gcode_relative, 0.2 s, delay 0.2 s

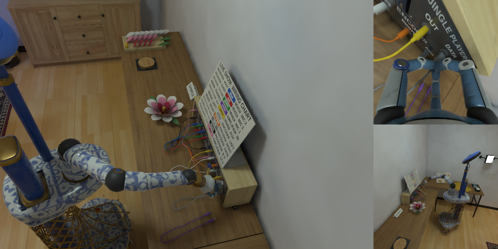R 649 -432 128, 66 -16 -73, 2 -97 23, 0, tips 0 -10 133, 4 2 131, -8 5 134. Base. Camera 67 -951 1430, 38 56 -74, 86 -51 5

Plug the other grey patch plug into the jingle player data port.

G91 G1 X1.4 Y0.3 Z-0.1 A-5.4 B1.9 C-0.1 S0.0
